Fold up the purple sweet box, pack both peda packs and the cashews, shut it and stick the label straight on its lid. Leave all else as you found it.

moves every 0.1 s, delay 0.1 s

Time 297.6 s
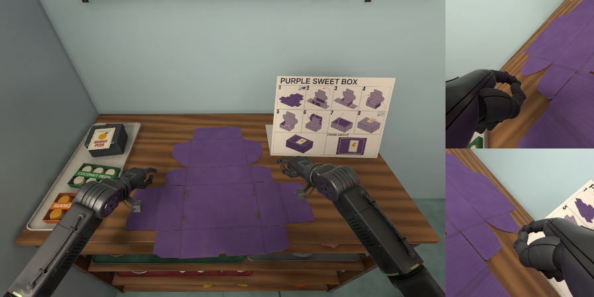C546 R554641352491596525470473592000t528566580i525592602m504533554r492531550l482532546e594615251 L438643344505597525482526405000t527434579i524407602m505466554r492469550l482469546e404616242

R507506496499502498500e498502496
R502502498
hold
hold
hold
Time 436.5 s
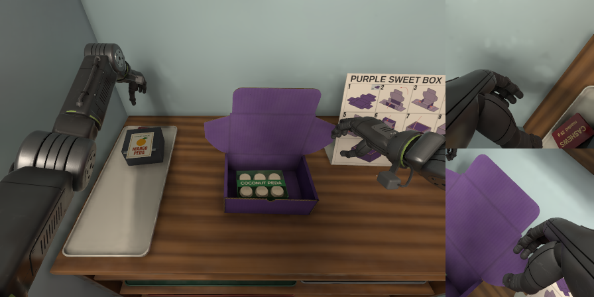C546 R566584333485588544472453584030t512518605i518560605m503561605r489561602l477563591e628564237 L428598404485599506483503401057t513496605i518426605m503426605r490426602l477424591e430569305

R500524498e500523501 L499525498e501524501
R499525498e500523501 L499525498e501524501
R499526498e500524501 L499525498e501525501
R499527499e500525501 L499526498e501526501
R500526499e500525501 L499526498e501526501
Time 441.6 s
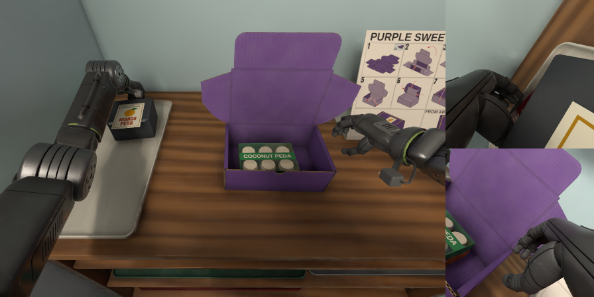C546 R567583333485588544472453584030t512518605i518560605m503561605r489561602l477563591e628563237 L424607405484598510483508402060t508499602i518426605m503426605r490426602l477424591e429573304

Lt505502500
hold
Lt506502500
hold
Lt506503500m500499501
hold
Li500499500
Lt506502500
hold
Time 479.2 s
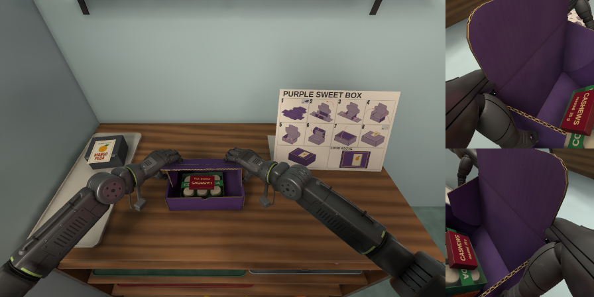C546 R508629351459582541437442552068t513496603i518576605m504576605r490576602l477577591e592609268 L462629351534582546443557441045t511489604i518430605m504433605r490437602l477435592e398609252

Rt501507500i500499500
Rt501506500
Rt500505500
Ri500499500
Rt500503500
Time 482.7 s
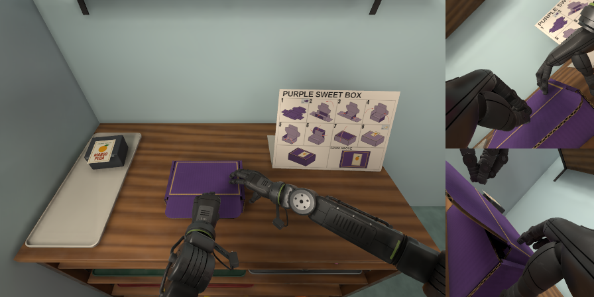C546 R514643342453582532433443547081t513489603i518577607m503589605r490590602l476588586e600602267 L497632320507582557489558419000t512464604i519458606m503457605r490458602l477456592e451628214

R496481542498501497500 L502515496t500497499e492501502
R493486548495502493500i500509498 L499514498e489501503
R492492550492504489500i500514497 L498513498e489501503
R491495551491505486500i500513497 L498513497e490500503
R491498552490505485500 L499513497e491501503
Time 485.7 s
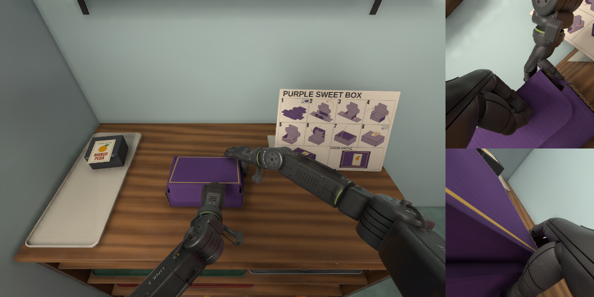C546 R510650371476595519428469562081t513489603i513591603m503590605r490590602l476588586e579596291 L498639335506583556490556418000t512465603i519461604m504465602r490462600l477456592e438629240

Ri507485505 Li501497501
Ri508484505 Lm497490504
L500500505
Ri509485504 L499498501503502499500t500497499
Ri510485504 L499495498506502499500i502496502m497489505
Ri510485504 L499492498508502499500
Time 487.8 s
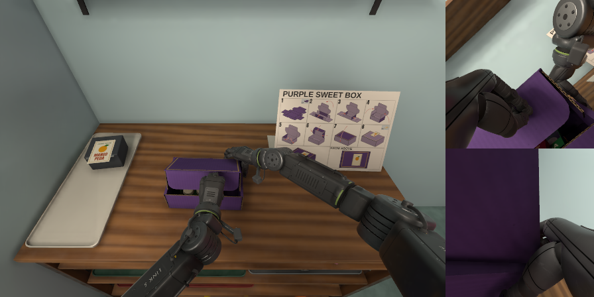C546 R510650371475595520427468561081t513489603i519584605m503589605r490590602l476588586e580597290 L498629337510571570490571430000t512463601i520459605m502459604r490458602l477456592e435628240

hold
Lt501499500
Ri503490502
hold
Lt501499500m500497502
hold
Ri503490502 Lm500497501
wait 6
Lm500497501
hold
hold
hold
Li500501500
hold
Lm500498502
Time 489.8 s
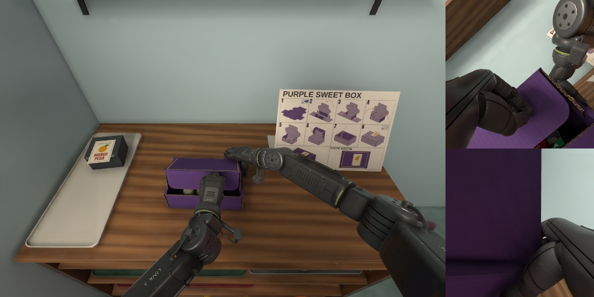C546 R510650371475595520427468561081t513489603i518583605m503589605r490590602l476588586e580597290 L498629337510571570490571430000t512463602i520458605m503460604r490458602l477456592e435628240

hold
Lm500498501
hold
hold
hold
hold
Ri503491502
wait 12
Lm500498501
hold
hold
hold
hold
Li500499500
hold
hold
Ri504491502
hold
hold
hold
hold
hold
hold
hold
hold
hold
Li499500500
hold
hold
hold
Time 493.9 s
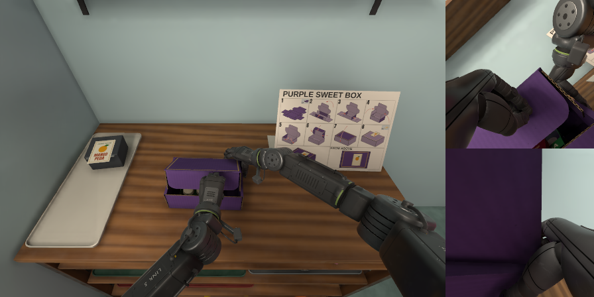C546 R510650371475595520427468561081t513489603i517584605m503589605r490590602l476588586e580597290 L498629337510571570490571430000t512463602i519458605m503460604r490458602l477456592e435628240

Li500501500
hold
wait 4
L499505500500502500500
L499509499500504500500
L499513498i501500500
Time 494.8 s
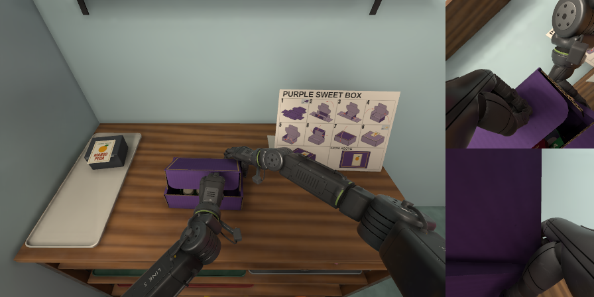C546 R510650371475595520427468561081t513489603i517584605m503589605r490590602l476588586e580597290 L498631337511570570489571430000t512463602i520458606m503460604r490458602l477456592e434628240

L499514497m500498501
L499515496500501500500
L499514495i499501500
L499513494
L499513494
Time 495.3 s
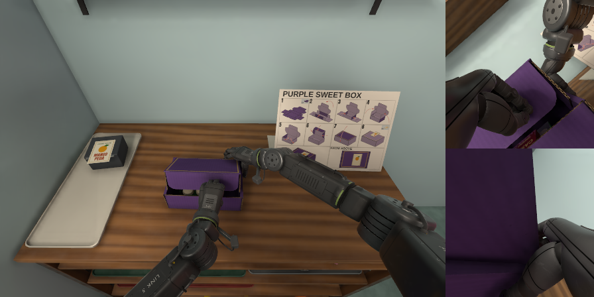C546 R510650370475595520427468560081t513489603i519582606m503589605r490590602l476588586e580597290 L498637335512570570488571431000t513463602i520458606m503459604r490458602l477456592e434628237

L499513494498500500500
L499512494
Ri502493501
L500504497
Ri501493501
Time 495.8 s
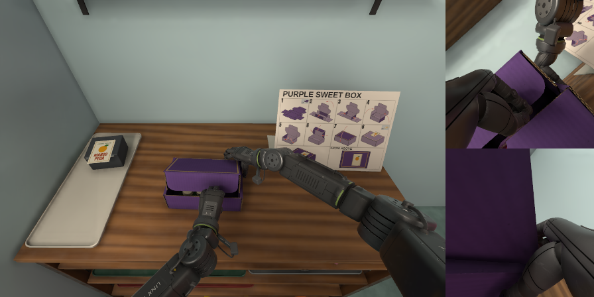C546 R510650370475595520427468560081t513489603i519581606m503589605r490590602l476588586e580597290 L497641333512571569488570430000t513463602i520458606m503459604r490458602l477456592e434629234

Ri501494501
hold
Ri501495501
hold
hold
hold
hold
hold
hold
hold
Ri501495501
hold
hold
hold
hold
hold
hold
hold
hold
hold
hold
Lt500498500
hold
hold
hold
hold
hold
hold
hold
hold
hold
hold
Ri502495501
hold
hold
hold
hold
hold
hold
hold
hold
hold
hold
hold
hold
hold
hold
hold
Ri503494501
hold
hold
hold
hold
Ri502495501
hold
Ri501495501
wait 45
R503484502
R507466504i501495501
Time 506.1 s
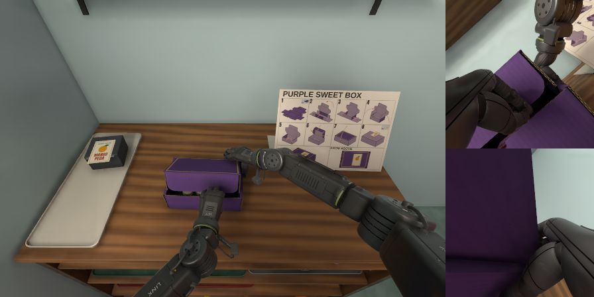C546 R510650370475595520427468560081t513489603i517580606m503589605r490590602l476588586e580596290 L498641333512571569488570430000t512462603i520458606m503459604r490458602l477456592e434629234

R508454497502500501500
R507456483504500504500i499507499
R505467464507499509500i499512498
R504477450510499513500i499512498
R503484441512499515500
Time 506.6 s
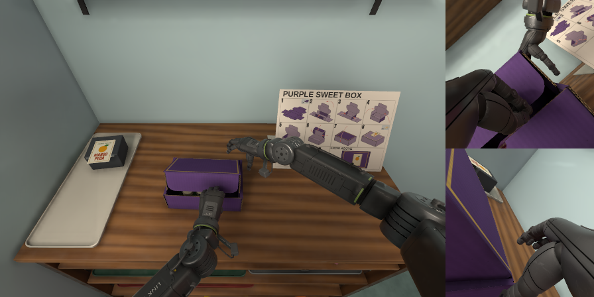C546 R513634364470592525428461558081t513489603i518585605m503589605r490590602l476588586e594593284 L498641333512571569488570430000t512462603i520458606m503459604r490458602l477456592e434629234

R502488441512499515500
R501495455508499511500
R499504472 L499500500
R498510485501499503500
R498512490
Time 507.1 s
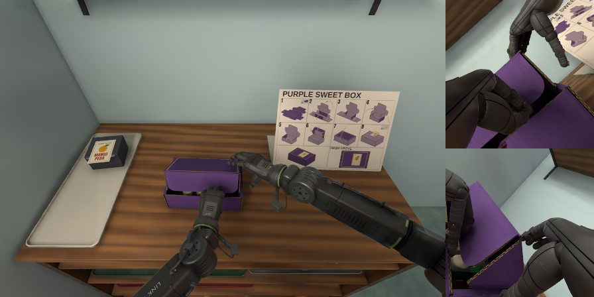C546 R513631346456582536436443551081t513489603i517587605m503589605r490590602l476588586e602599269 L497641334512571569488570430000t512462602i520458606m503459604r490458602l477456592e434629235

R499512490
R499512490
R499513490
R498512491i502500500
R498509493
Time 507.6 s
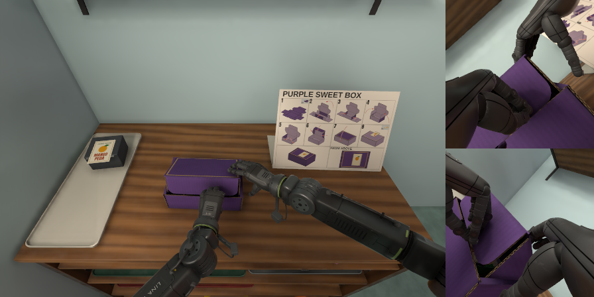C546 R513636342455582536436442551081t513489603i516590604m503589605r490590602l476588586e602601266 L497641333512572569488570430000t512463603i520458606m503460604r490458602l477456592e434629235

R499505496
hold
Ri503498501
hold
Ri503497501 L499499499
R499503498 L499498495
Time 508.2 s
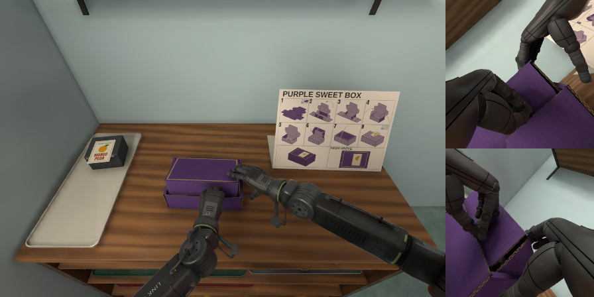C546 R513638341455582536436442551081t513489603i517591603m503590605r490590602l476588586e602601266 L497641333512572569488570430000t512463603i520458606m503460604r490458602l477456592e434629234

R499506497 L498496490
R499508497i503497501 L494489480e488498490
R499508497 L487482474499501500500
R499508496i501500500 L473477479497503501500t501499499
R499509495i500501499 L461475491495505501500
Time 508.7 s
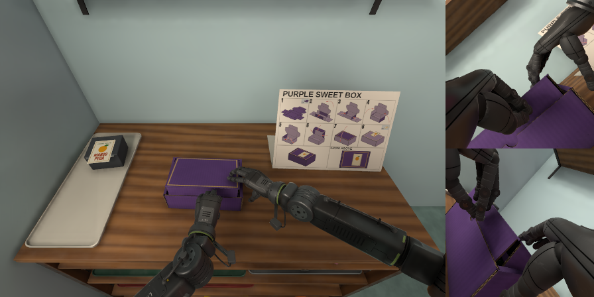C546 R513642340455582536436442551081t513489603i519586605m503590605r490590602l476588586e602602266 L492635326513573567486568428000t512462602i520458606m503458605r490458602l477456592e427627230

R499511496i500502499 L452474501494506502500
R499512497i500502499 L450474505493507502500
R499512497i500503499 L449473505493507502500e434462522
R499511497 L450475506492507502500
R499508498i499503499 L453480512492506502500
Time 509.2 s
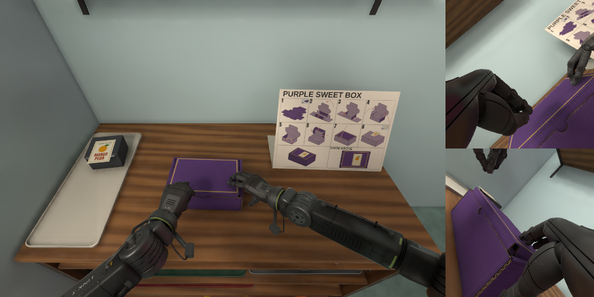C546 R513646339455582536436442551081t513489603i519589604m503590605r490590602l476588586e602602265 L472625327517579558477561424000t512463602i520458606m503458605r490458602l477456592e400614237

R499506499 L456487520493507503500
R500504499 L457492526493507503500
R500504499 L457493528493507503500
R500504499i500499500 L458493528493506503500
Ri500498500m500498501 L460493527493506502500
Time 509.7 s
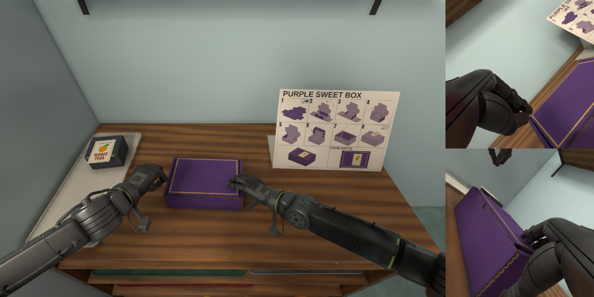C546 R513648339455582536436442551081t513489603i518591603m503591605r490590602l476588586e601602266 L454621337519586547467551421000t512463602i520458606m503458605r490458602l477456592e383593246

R500502500m500497501 L471495519
R500501500
Ri500498501 L496498501
R500500499m500497501 L500499499500500501500
hold
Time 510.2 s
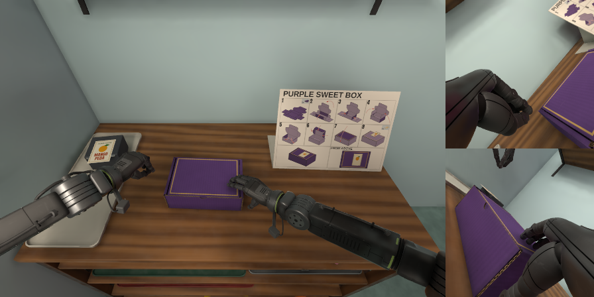C546 R513649339455582536436442551081t513489603i518590604m503591605r490590602l476588586e601602266 L447620342520588543464547420000t512463602i520458606m503458605r490458602l477456592e379585249

Ri499498501m500496501
R500497500t500508501i500501499m500498500r500497500l500498501
R503481501499501499500t500510501i500502499m500499500r500495500l500496502 Li499502500
R505465504498503498500t500509501r500495500l500498501
R507459512496507496500t500508500i500502499r500495500
R509463520493512494500t500507501r500495500
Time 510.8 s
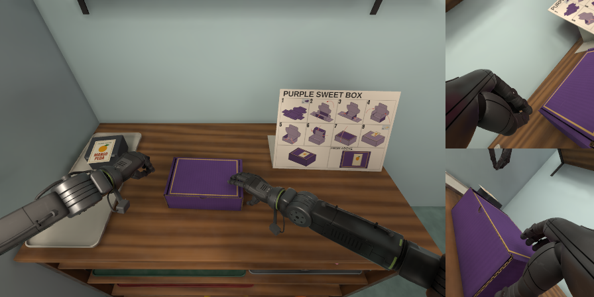C546 R514640341458584535436445554078t513499604i518591603m503589605r490584602l476585587e601604263 L447620342519588543463547420000t512463602i520457606m503458605r490458602l477456592e379585249

R511469527491515492500t500507500i500501500r500495500l500501500
R512471530490517491500t500506500i500502499r500495500l500504498
R512471531490517491500r500495500
R512471530489517491500t500505500r500495500
R511471530489517491500t500506500r500495500
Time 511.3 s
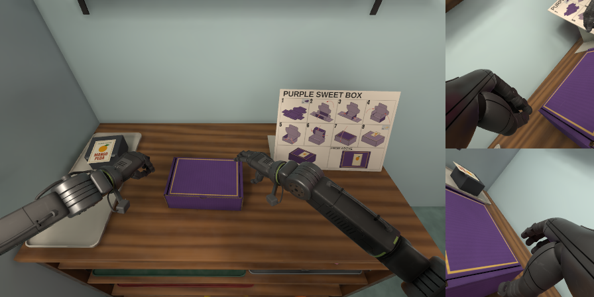C546 R519629352474592530444460573071t513508604i518593602m503589605r490577602l476588585e593608268 L447620342519588543463547420000t512463602i520457606m503458605r490458602l477456592e379585249

R510472528490516491500t500507500i500501500r500495500
R507480519494512494500t500508500r500495500
R504489509t500508500r500495500
Rt500507500r500495500
Rt500506500r500495500
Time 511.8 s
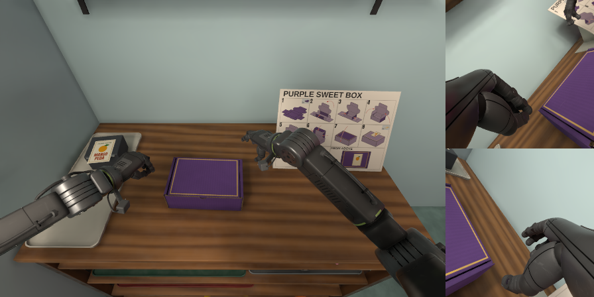C546 R523621361488597523455474586060t513519604i518594602m503589605r490569602l476589585e588605277 L447620342519588543463547420000t512463602i520457606m503458605r490458602l477456592e380585249

Rt500505500r500495500
Rr500495500
Rt500503500r500495500
Rr500495500
Rr500495500
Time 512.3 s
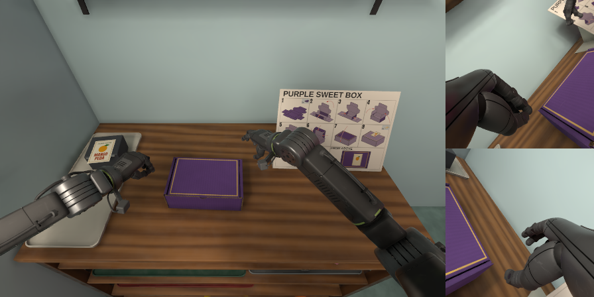C546 R523621361488596523455474586055t513524604i518594602m503589605r490562602l476589585e588605277 L447620342519588543463547420000t512463602i520457606m503458605r490458602l477456592e379585249

Rt500501500r500495500 Lt501498499i500501500
Rr500495500 Lt500507502i502491502m500494502r500503498l500501499
Rr500495500 Lt500527504i502473503m499483504r502511487l504507495
Rt500500499i500496501m500499500r500525501l500499501 Lt498540503i503461500m499468504r503514469l508514481
Rt500501499r500530500 Lt500542499i501465498m502461500r502508462l507512467
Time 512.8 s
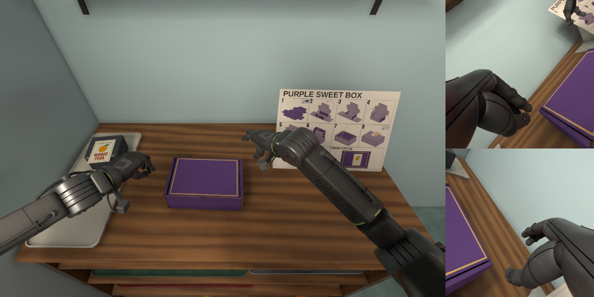C546 R523620361488596523455474585054t513525604i518594602m503589605r490555602l476589585e588605277 L447620342519588543463547420018t512476605i522443609m503448608r491465595l479460589e379585249

Ri500496501 Li499480497m503472498r500498470l501504466
Ri500499501m500499500 Li498488497r499495485l499499478
Lm501492497r499498495
Lr500499497l500499497
Rt500502500i500498501m500499501 Lr500500499l500500499
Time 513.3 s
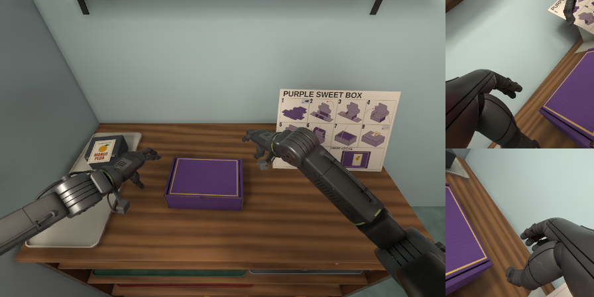C546 R523620361488596523455474585050t513526603i518590604m503588605r490585602l476588586e588605277 L447620342519588543463547420081t513511603i521413605m505413606r492468558l483468552e379585249

Rt501512496i500493502m500496501 Lr500499499l500500499
Rt500499501i500497501m500495500r500495500l500497502 Lt500499500i499499499l500500499
Rt499497502i500498501m500497500
Rt499494502i500495500m500497499r500495500 Lr500499499
Rt500500501m500496499r500495500l500497502 Ll500499499
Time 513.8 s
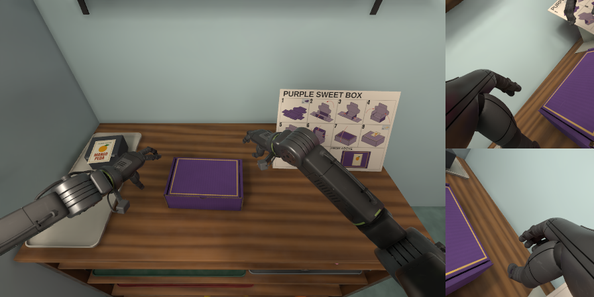C546 R523620361488596523455474585045t513527604i518586605m503584606r490581602l476585587e588605277 L447620342519588543463547420081t513510603i520414605m505410605r492467556l482468551e379585249

Rt500502500m500496500r500495500l500496502
Rt500499500i500496500m500495500r500495500
Rt500501500i500495500m500494500r500495500l501497501
Ri500495500m500495500r500495500l501497501
Rt500499500i500496500m500495500r500495500
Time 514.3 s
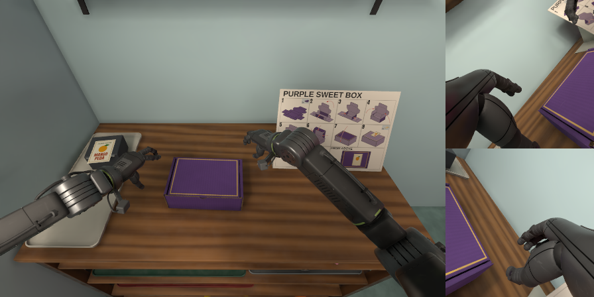C546 R523620361488596523455474585036t513528604i517577605m503576605r490574602l477580590e588605277 L447620342519588543463547420081t513510603i519414605m505410605r492466556l482467550e379585249

Rt500501500i500495500m500495500r500495500l500496502
Rt500501500i500495500m500495500r500495500l500491502
Ri500495500m500495500r500495500l500491502
Rt500502500i500495500m500495500r500495500
Ri500495500m500495500r500495500l500496500
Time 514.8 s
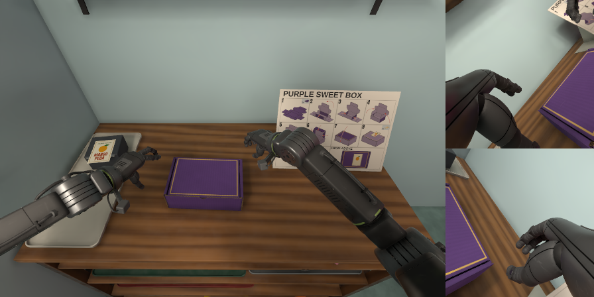C546 R523620361488596523455474585028t513529604i517570605m503569605r490566602l477570592e588605277 L447620342519588543463547420081t513510603i519414605m505410605r492466556l482467550e379585249

Rt500502500i500495500m500495500r500495500
Rt500502500i500495500m500495500r500495500l500497500
Rt500502500i500495500m500495500r500495500l500497500
Rt500502500i500495500m500495500r500495500l500497500
Rt500503500i500495500m500495500r500495500l500497500
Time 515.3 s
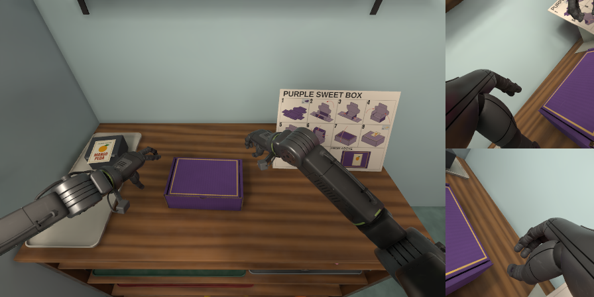C546 R523620361488596523455474585017t513532604i517562605m503561605r490559602l477566592e588605277 L447620342519588543463547420081t513510603i519414605m505410605r492466556l482467550e379585249

R500504499i500495500m500495500r500495500l500497500e501502502 L500504499e500503501
R500511499t500503500i500495500m500495500r500495500l500497500e501509502 L500511499e500511501
R501518499t500503500i500495500m500495500r500495500l500497500e500517502 L500518499e500519501
R501520500i500495500m500495500r500495500l500497500e499521502 L501520499e500522501
R501516500i500495500m500495500r500495500l500496500e499517502 L501516499e500517501
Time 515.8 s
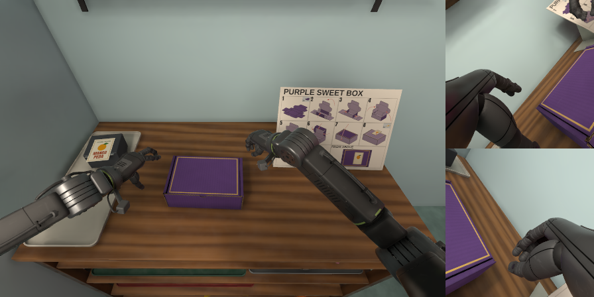C546 R523621361488596523455474586006t513536604i517555605m504554605r490551602l477561592e588606277 L447620342519588543463547420081t513510603i519414605m505410605r492466556l482467550e379586249

R500508499i500495500m500495500r500495500
Ri500494500m500495500r500495500l500496500
Ri500494500m500495500r500495500l500495500
Ri500494500m500495500r500496500l500495500
Ri500494500m500495500l500494500
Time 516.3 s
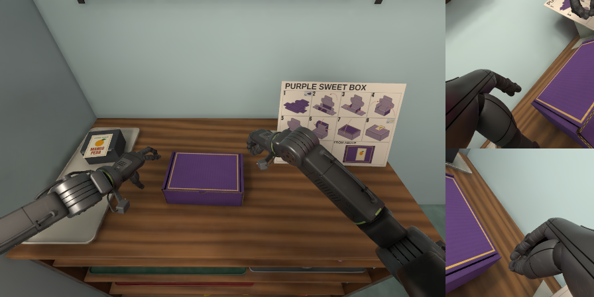C546 R523620361488596523455474585000t513536604i517547606m504546605r490544602l477555592e588604277 L447620342519588543463547420081t513510603i520414605m505410605r492466556l482467550e379585249

Rt501510497i500494498m500498499l500491500
Rt502522490i499488494m500495497l500491500
Rt502519492i499490495
Rt502511496i500493497m500498499
R501499499t501503499i501496499m500499500
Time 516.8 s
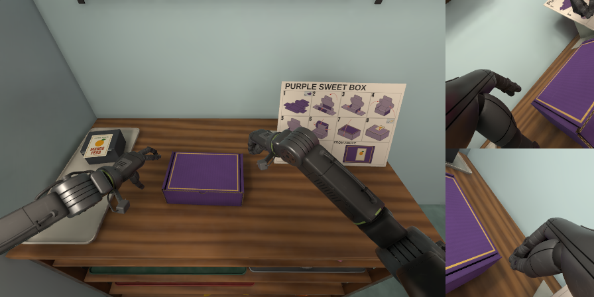C546 R523621361488596523455474585000t511540603i517545606m503543605r490542602l477544592e588605277 L447620342519588543463547420081t513510603i520413605m505410605r492466556l482467550e379585249

Rt501501499i500497499
Rm500499500
hold
Ri500497499
hold
L500499499
L498496506503499499500
L493490520509499496500
L482483538516497492500e513523502
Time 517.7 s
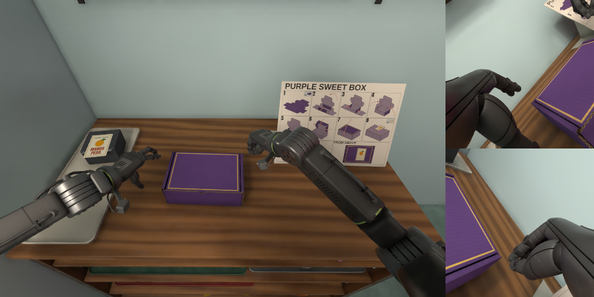C546 R523620361488596523455474585000t512538604i518545606m503543605r490542602l477544592e588604278 L446619343520587545464549420081t512510603i520413605m505410605r492466556l482467550e380586249

L465479552524494489500e520534500
L442481556530490489500e527544496
L419493547532486490500
L401512527530483492500
L394535502525480494500
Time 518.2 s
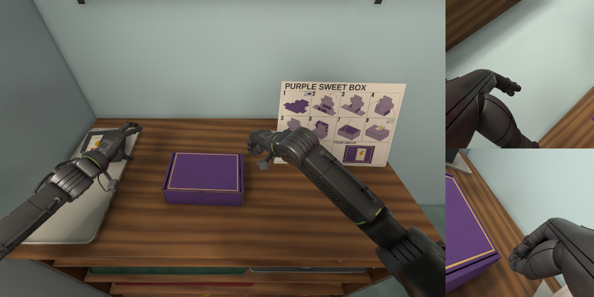C546 R523620361488596523455474586000t512538604i518545606m503543605r490542602l477544592e588604277 L425612366524561575481579442081t512510603i520412605m505410605r492466556l482467550e390602247

L400553478519479497500
L418560463512480498500
L442553461507484499500e530526483
L466536471504490500500e521517490
L485518485e513509496
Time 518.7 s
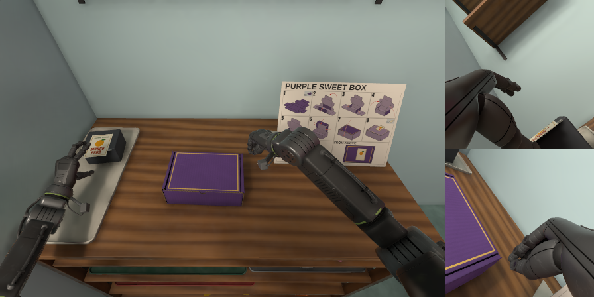C546 R523620361488596523455474585000t512538604i518545606m503543605r490542602l477544592e588604278 L387633356504541591498591459081t512510603i520412605m505410605r492466556l482467550e404616239

L495507494e506504500
Ri499496499 Le502501500
L500499499500499500500
L501499499
hold
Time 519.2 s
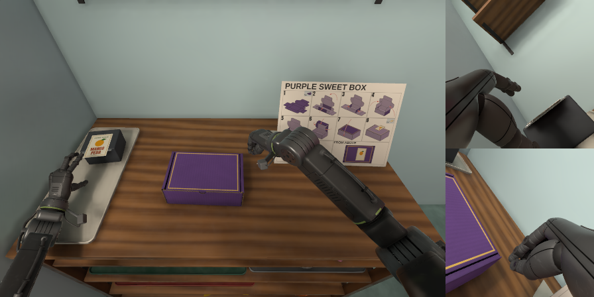C546 R523620361488596523455474585000t512538604i518545606m503543605r490542602l477544592e588604278 L385635355502540591499591460081t512510603i520412605m505410605r492466556l482467550e405617239

hold
hold
Ri500497499
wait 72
L501499504t500491501i500503500m500504500
L501500509t500485501i500509500m500510500
L501501513501500500500t500483501i500511500m500513500
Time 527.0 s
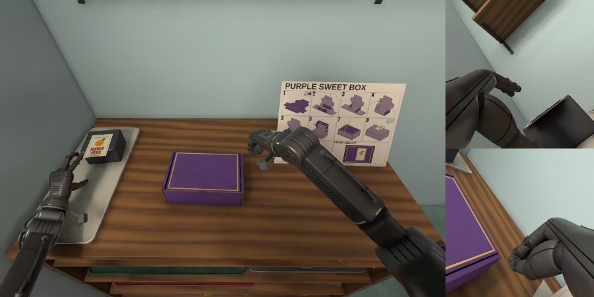C546 R523620361488596523455474585000t512537604i518544606m503543605r490542602l477544592e588604278 L385635356502540591499591460075t513503604i519417606m505414605r492466556l482467550e405617240

L501501514t500485500m500513500
L502501514502500500500t500487500i501508499m500512500
L501500514t500488500i500512500m500512500
L501500514t500489500i500513500m500512500
L501500514501499500500t500490500i500512500m500512500
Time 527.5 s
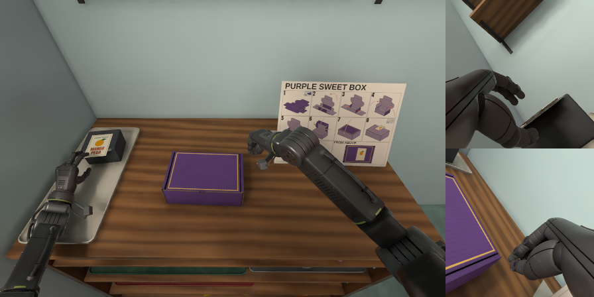C546 R523620361488596523455474585000t512537604i518544606m503543605r490542602l477544592e588604278 L386636363502538592499592462033t512481604i520436605m505436605r492466556l482467550e407616248

L501501512t500491500i500512500m500512500
L501500510t500502500i500502500m500501500
L501500508t501496499i500503499m500502499r500500499
L501499507t500499500i500504500m500504500r499500500
L501500506i500504500m500504500
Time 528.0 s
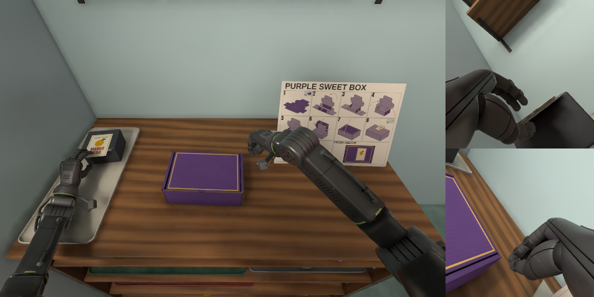C546 R523620361488596523455474585000t512537604i518544606m503543605r490542602l477544592e588604277 L386636368501538593500593462020t513476604i520443605m505443605r492466555l482467550e408615254

L501499506t500498501i500503501m500504501
L501499506t500498500i500501500m500501500
L501499506t501491498i499504499m500504499r501500498l500500499
Lt500498499i500502499m500501499r501500500l501500500
L500499502t500501500i500501500m500501500
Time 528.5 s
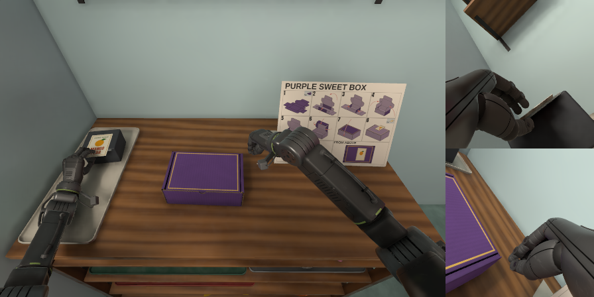C546 R523620361488596523455474586000t512537604i518544606m503543605r490542602l477544592e588604277 L386636371501538593500593462009t513470603i519448605m505448604r492466554l482467549e409614258

Lr500500501l500500501
hold
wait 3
L502498498
hold
L502498498
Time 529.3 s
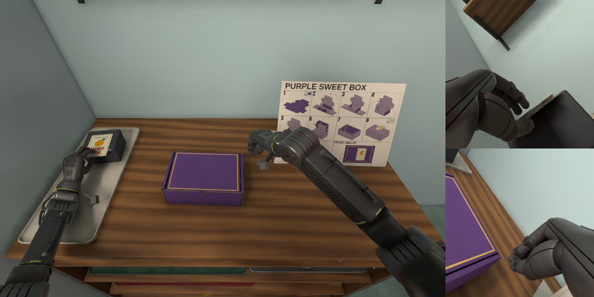C546 R523620361488596523455474586000t512537604i518544606m503543605r490542602l477544592e588604277 L386636371501538593500593462013t513474604i520448605m505448605r492466555l482467550e409614258

hold
hold
Lt500497500i498503500m499503500
Lt500495500
Li499503500m499503500
Lt500494500i500504499m499504500
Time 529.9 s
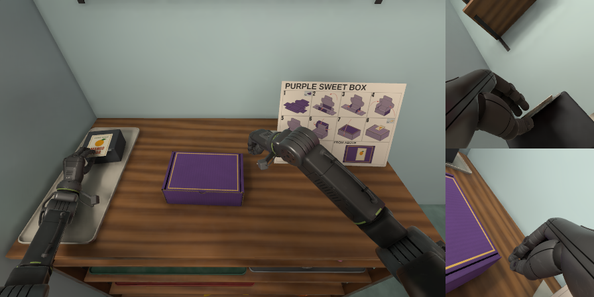C546 R523620361488596523455474585000t512537604i518544606m503543605r490542602l477544592e588604277 L386636371501538593500593462007t513470604i518450605m504450605r492466555l482467550e409614258

Lt501494499i500505499m499504499
Li499505499m500504499
Li499504499m500503499
Lt500496500i499506498m500504499
Lt500494499i500506497m500505498
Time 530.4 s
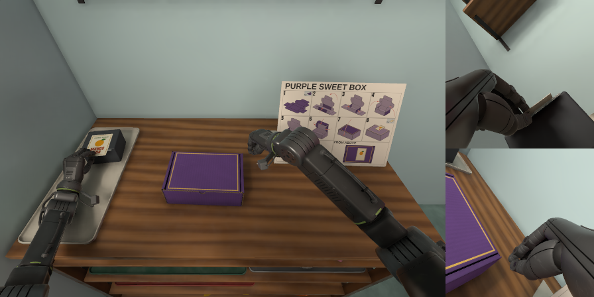C546 R523620361488596523455474585000t512537604i518544606m503543605r490542602l477544592e588604277 L386636371501538593500593462000t513467604i517455605m503454605r492466555l482467550e409614258

Lt500492499i500506498m500505498
Lt501489496i500506497m501505497
Lt501488495m501505497
Lt500490496
L501498499t500490496
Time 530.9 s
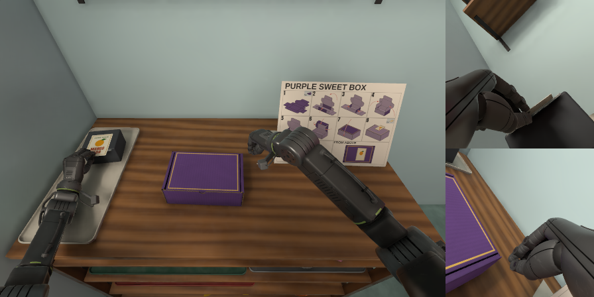C546 R523620361488596523455474586000t512537604i518544606m503543605r490542602l477544592e588604277 L386636371501538593499593462000t513466604i518456604m504456604r492466555l482467550e409614258

L501488501
L500477504
L500469506
L500466506501500500500t499497499i499503500m499499501
L500462506504500500500t499496498m499498501
